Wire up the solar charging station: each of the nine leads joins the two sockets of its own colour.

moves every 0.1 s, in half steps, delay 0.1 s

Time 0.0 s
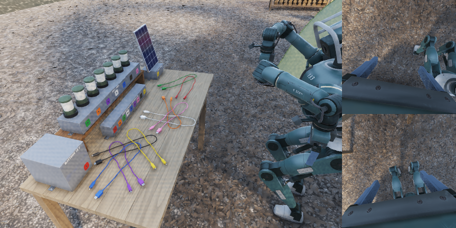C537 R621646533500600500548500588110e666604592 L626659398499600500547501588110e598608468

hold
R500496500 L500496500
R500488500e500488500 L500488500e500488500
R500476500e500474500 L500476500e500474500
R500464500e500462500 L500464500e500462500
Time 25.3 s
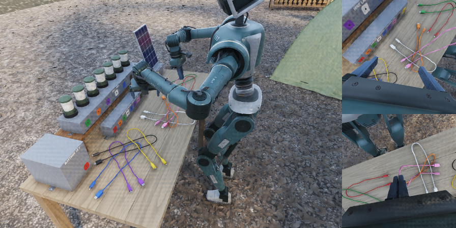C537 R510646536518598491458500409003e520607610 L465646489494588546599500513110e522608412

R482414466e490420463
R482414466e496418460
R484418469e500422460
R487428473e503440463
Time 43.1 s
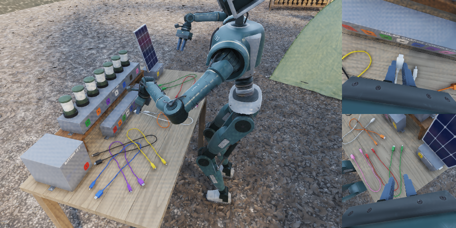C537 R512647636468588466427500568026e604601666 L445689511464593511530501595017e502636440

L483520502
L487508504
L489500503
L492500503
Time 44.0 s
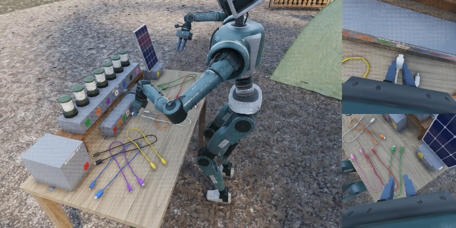C537 R512647636468588466427500568026e604601666 L442692512464592511530501595017e501637442

L487500504
L478500507
L474500507500502500500
L473500509
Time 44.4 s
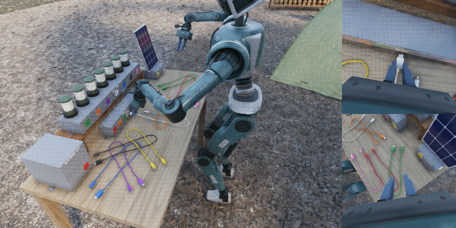C537 R512647636468588466427500568026e604601666 L438692513464593511531501595017e500637445

L476500508
L474502507501500503500
L465502511502500505500
L465502511504500506500
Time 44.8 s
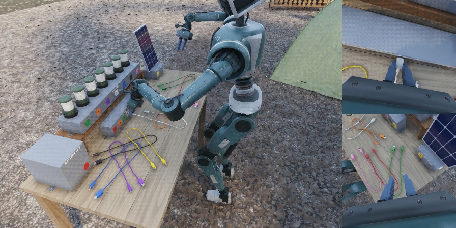C537 R513646636468588466427499568026e604601666 L435692514464593511531501595017e498637448

L468500510503500508500
hold
hold
L471502508504500509500
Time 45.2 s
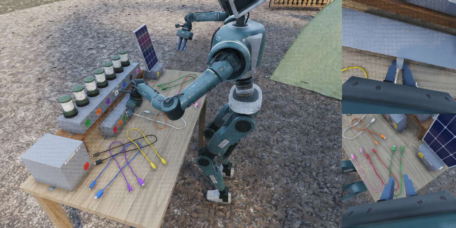C537 R513646636467588466427499568026e604601666 L435692514465593510531501595017e498637449

L476502508
L481502506504500506500
L483504507
L478504509504500506500
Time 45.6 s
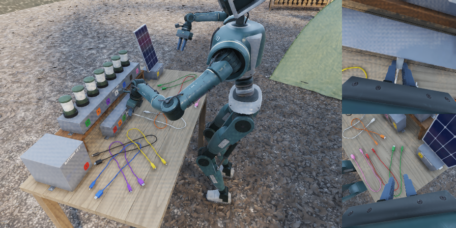C537 R513647636468588466427499568026e604601666 L435692514465593510531501595017e498637448

L472504510504500509500
L467504512
L464504513
hold
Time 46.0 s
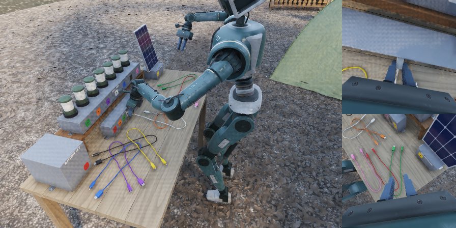C537 R513646636467588466427499568026e604601666 L434692514465593510530501595017e498637449

hold
L467502512
hold
L469502511
L478500509
L488500505504500506500
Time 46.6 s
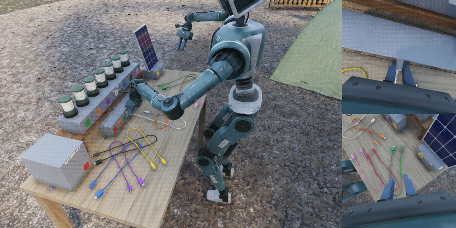C537 R513646636467588466427499568026e604601666 L434692514465593510530501595017e498638449

L496500503503500504500
L504500500
L507498499502502501500
hold
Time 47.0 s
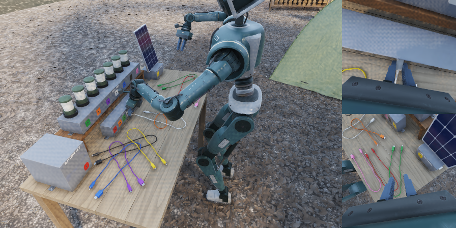C537 R512647636468588466427500568026e604601666 L434692514463592511530501595017e498638448

hold
L499500502
L494500504
L496500503
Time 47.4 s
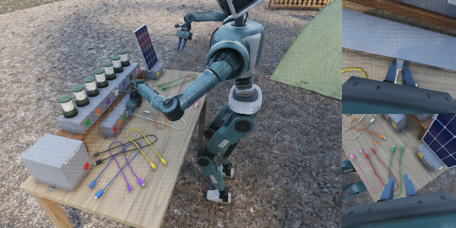C537 R512647636468588466427500568026e604601666 L434692514464593511531500595017e498638448

L499500502500500500513
hold
L500500500
hold
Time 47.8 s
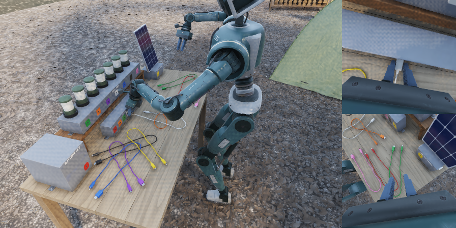C537 R512647636468588466427500568026e604601666 L434692514464593511531500595029e498638448

hold
hold
L504494500
L510486498
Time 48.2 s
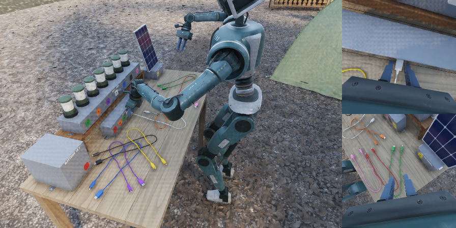C537 R512647636468588466427500568026e604601666 L434692514464593511531500595030e498638448

L519468498
L529456501500506500504e499478479
L541454521500518500500
L552462543500532500500
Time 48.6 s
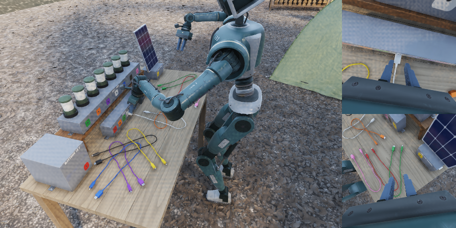C537 R512647636468588466427500568026e604601666 L440684515465593513536501593034e498634444

L563476570500548500500
L568486591500558500500
L570494604500566500500
L572496605500568500500
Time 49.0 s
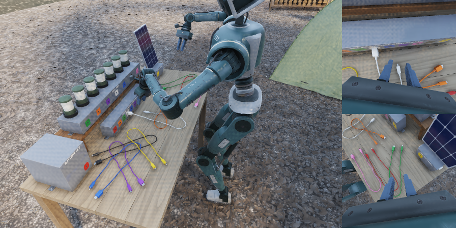C537 R512647636468588466427500568026e604601666 L453680533472593526569501572034e496635450

L575498604500568500500
L571500602501566498500
L563512591501560498500
L554522575500552500500e489506553
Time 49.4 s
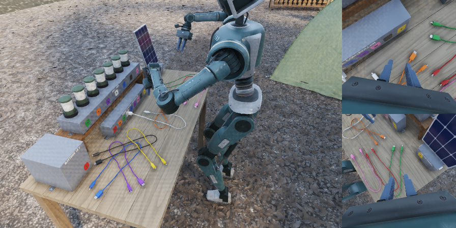C537 R512647636468588466427500568026e604601666 L468681554488593535594500533034e493637462

L541532552500540500500
L524534532500528500500
L514528516500516500500
L505516507
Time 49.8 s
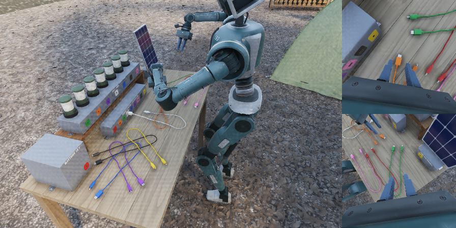C537 R512647636468588466427500568026e604601666 L474687562496593537599500511034e492639468

L501508503502502501500
hold
hold
hold
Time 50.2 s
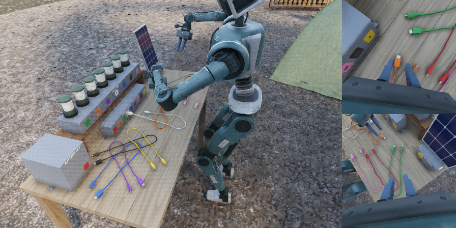C537 R512647636468588466427500568026e604601666 L474688562496593538599501510034e493640468

L500506500498500499500
L498516499
L497534496498502499500
L496546495
L497546496498502499500
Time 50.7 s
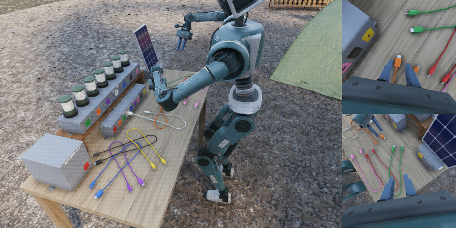C537 R512647636468588466427500568026e604601666 L473693562497593537600500509034e494642469

L499536497
L501524498
L500512500
L500508500
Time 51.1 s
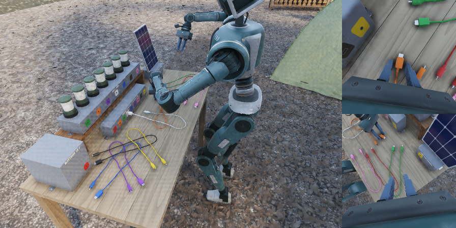C537 R512647636468588466427500568026e604601666 L473699561497593536600500509034e495643469

hold
L500508500500500500466
hold
hold
hold
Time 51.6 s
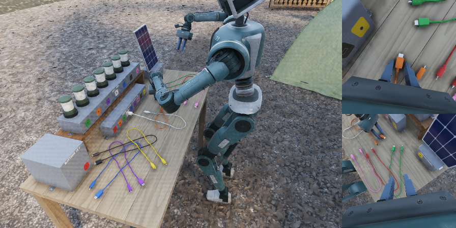C537 R512647636468588466427500568026e604601666 L473699561497593536600500508020e495643469

hold
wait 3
L500502500
L500494500
L500472500
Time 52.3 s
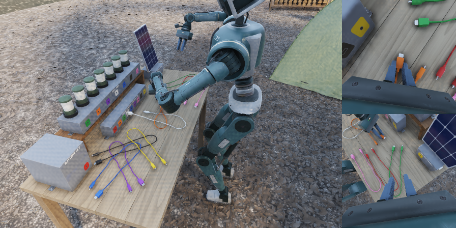C537 R512647636468588466427500568026e604601666 L473699561497593536600500508017e495643469

L498446499500498500500
L493432487500494500500
L487432473501488498500
L474446446501478498500
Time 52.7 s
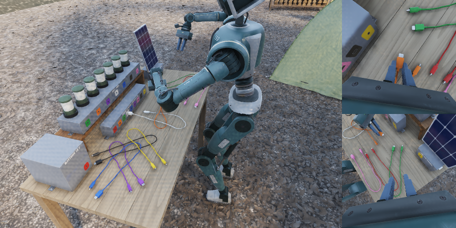C537 R512647636468588466427500568026e604601666 L472688560496593536599500511017e493639466

L464466421498466499500e505476433
L455484403498458499500e514478420
L451490394500454500500
L449496389500452500500
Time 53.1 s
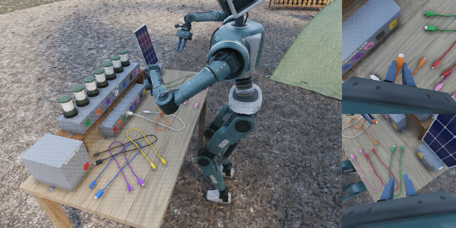C537 R512647636468588466427500568026e604601666 L465681543488593534593499536017e495634451

L449496389499452502500
L448496388499452502500
L450496387500452500500
L450496387498452499500
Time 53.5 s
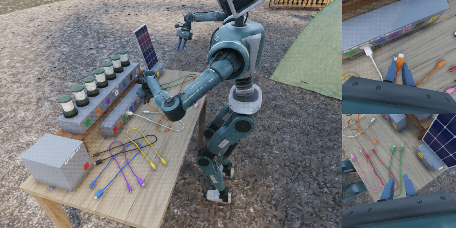C537 R512647636468588466427500568026e604601666 L454680519476593528575500566017e502630436

L451496389498452499500
L452502397499454502500e525474459
L456512406500458500500
L461530428500464500500
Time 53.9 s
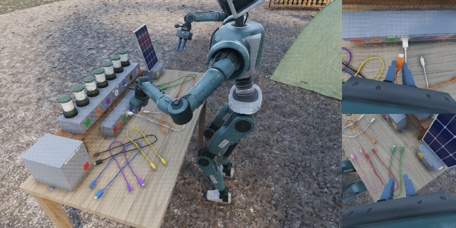C537 R512647636468588466427500568026e604601666 L445680497468593518549500587017e508626427

L467546454498472499500
L472550479497482501500
L477544493499488502500
L482526500
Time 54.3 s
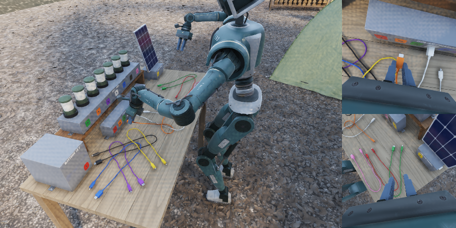C537 R512647636468588466427500568026e604601666 L438689488466593511533501594017e508629429

L485512503500498500500
L487502504
L489500503
L494500504
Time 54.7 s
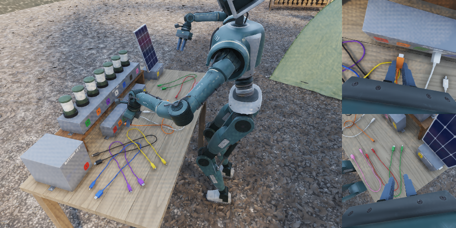C537 R512647636468588466427500568026e604601666 L435691489465593511531501595017e507630431

L497500501
hold
hold
hold
L495500502500498500500
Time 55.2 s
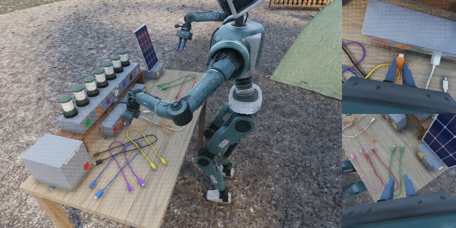C537 R512647636468588466427500568026e604601666 L434691489465593511531501595017e506630431

L487500504
L478500507
L476500508
L476500508502500501500
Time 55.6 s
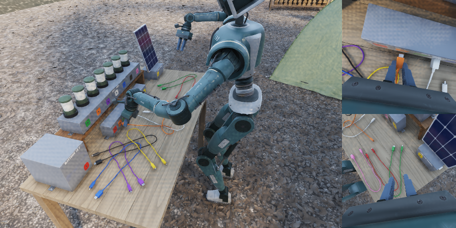C537 R512647636468588466427500568026e604601666 L431691490465593510530500595017e504631434

L477500506501500503500
L474500507500500504500
L466500509502500505500
L465500511503500508500
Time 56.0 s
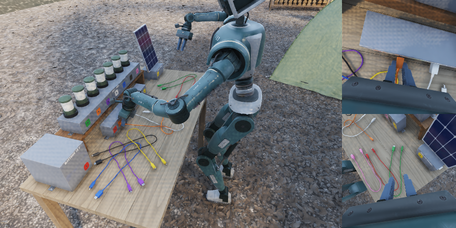C537 R513647636468588466427499568026e604601666 L428691491465593511530500595017e503632437

L469500509
L467500508
hold
hold
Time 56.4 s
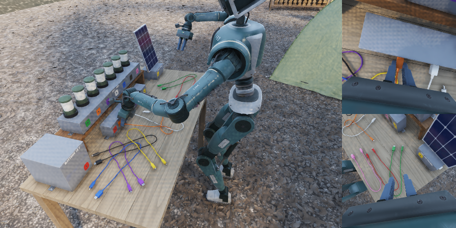C537 R513646636467588466427499568026e604601666 L428692491466593510530501595017e502632437

hold
L477500506503500508500
L487500504
L495500502502500505500
L503500499501500503500
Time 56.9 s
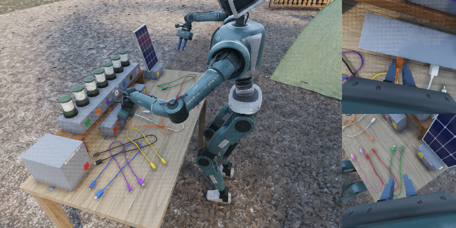C537 R512647636468588466427500568026e604601666 L427692491465593510530501595017e503632436

L504500500
hold
hold
L496500503
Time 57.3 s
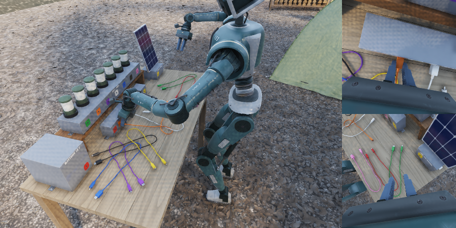C537 R512647636468588466427500568026e604601666 L427692491464593511530501595017e503632436

L491500504
L495500502
L497500501502500501513
L500500500
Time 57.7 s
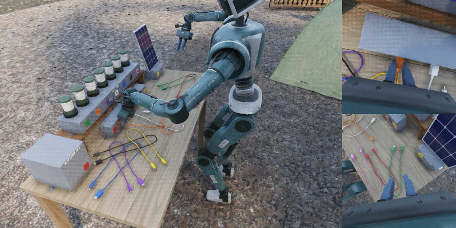C537 R512647636468588466427500568026e604601666 L427692491465593510530501595017e503632436

hold
hold
L500500500
hold
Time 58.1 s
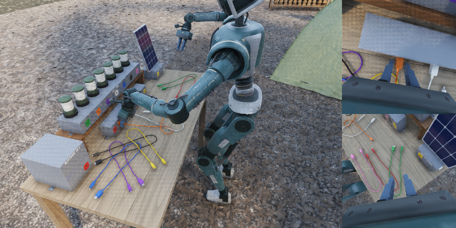C537 R512647636468588466427500568026e604601666 L427692491465593511530500595030e503632436

hold
L504492500
L510484498
L520466497500502500500
L533454501500506500500
L549452523500520500500e509472473
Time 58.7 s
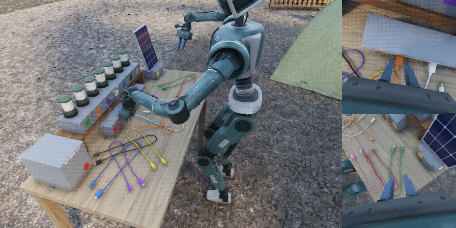C537 R512647636468588466427500568026e604601666 L430687491465593511531500595030e505630432

L564464546500534500500
L578478572500550500500
L588490588501560498500
L590496596501566498500
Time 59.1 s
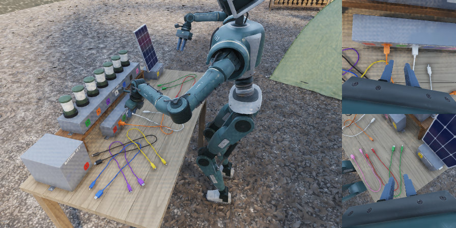C537 R512647636468588466427500568026e604601666 L444680502469593521556500583030e505627430

L591498598500566500500
L591498598500568500500
L592498597500568500500
L592498597501566498500
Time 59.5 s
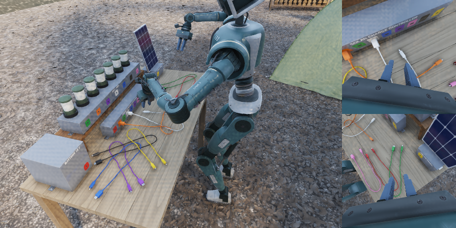C537 R512647636468588466427500568026e604601666 L463680522482593532588500547030e502631437

L591500594501566498500
L584510586500562500500e472518562
L573520573500556500500e477516558
L553530554500542500500
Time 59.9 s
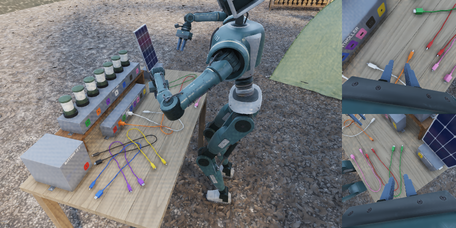C537 R512647636468588466427500568026e604601666 L481681541499593537600500503030e496635449

L535536533501530498500
L519530516501518498500
L510520507502510501500
L503508504
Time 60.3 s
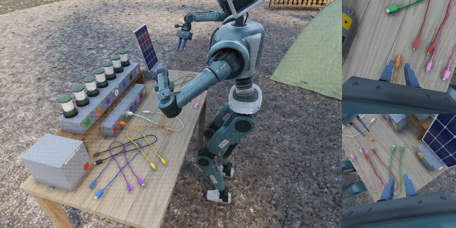C537 R512647636468588466427500568026e604601666 L488687547507593536599499483030e496638453

hold
L500500500
hold
hold
L498508499
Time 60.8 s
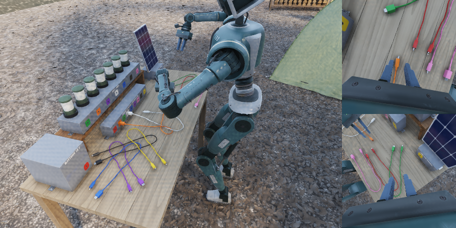C537 R512647636468588466427500568026e604601666 L488688548506593537598500482030e496638453

L498518499498498499500
L496534498
L496544498498498499500
L498546499
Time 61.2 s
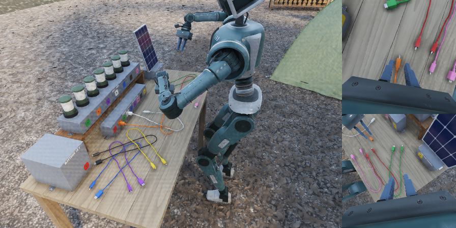C537 R512647636468588466427500568026e604601666 L487694547507593536599499483030e497640454

L498538499500498500500
L500524500
L500514500
R500500500
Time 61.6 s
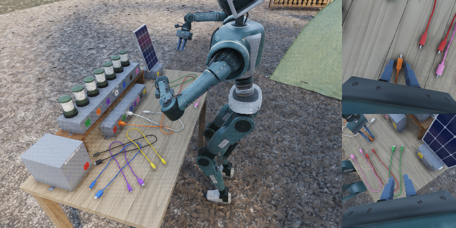C537 R512647636468588466427500568026e604601666 L487699547506593536599500484030e498642454

L500508500500500500470
hold
hold
hold
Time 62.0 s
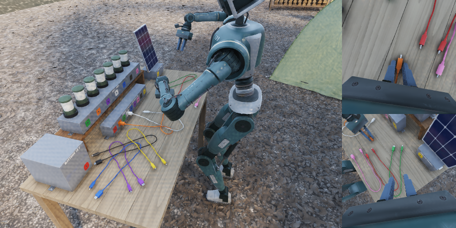C537 R512647636468588466427500568026e604601666 L487699547506593536599500484012e499642454

hold
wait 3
L500502500
L500494500
L500474500
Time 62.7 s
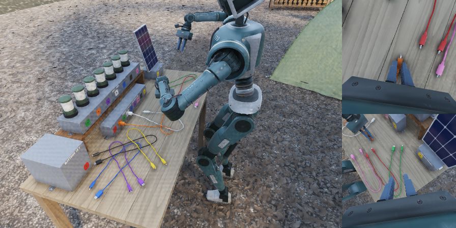C537 R512647636468588466427500568026e604601666 L487699547506593536599499484012e498642454

L498452499
L490434493500496500500
L481430484498490499500
L461436466500478500500
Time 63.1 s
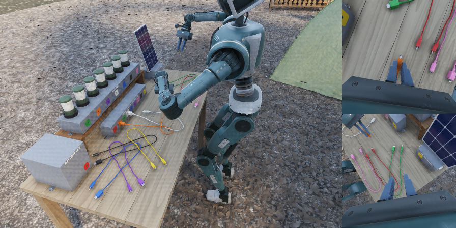C537 R512647636468588466427500568026e604601666 L485687546505593536599500487012e496638452

L442452450500468500500
L426464435501460498500
L419472427500456500500
L414476422500454500500
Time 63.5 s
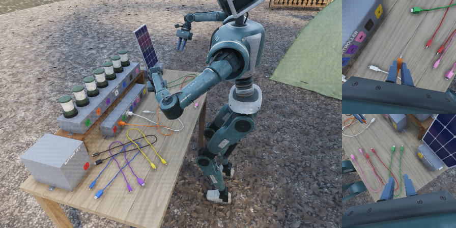C537 R512647636468588466427500568026e604601666 L471678533495593537599499514012e498632442

L414478422500454500500e512468459
L413476424500452500500
L413476424499452502500
L414476422497452501500
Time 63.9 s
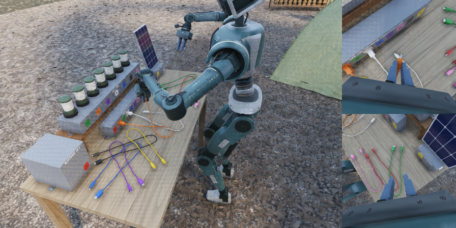C537 R512647636468588466427500568026e604601666 L454673517483593533588499547012e501626435

L413476419497454501500
L413474419500454500500
L415476420500452500500
L417476421499452502500
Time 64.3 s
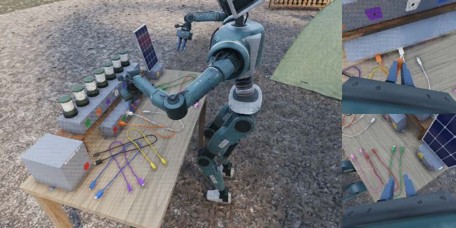C537 R512647636468588466427500568026e604601666 L436668500474593525568499574012e502623432

L418480424499454502500
L421488430499456502500
L428498443497458501500
L443506462497468501500
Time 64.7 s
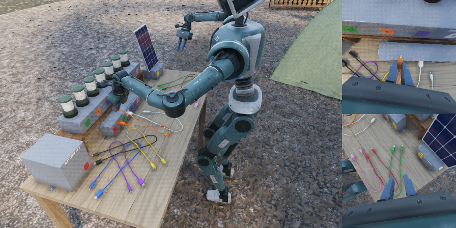C537 R512647636468588466427500568026e604601666 L420665486467593515541500591012e499622435

L458510481499478502500
L471508494500488500500e488498519
L479506501500494500500e490496515
L487502504
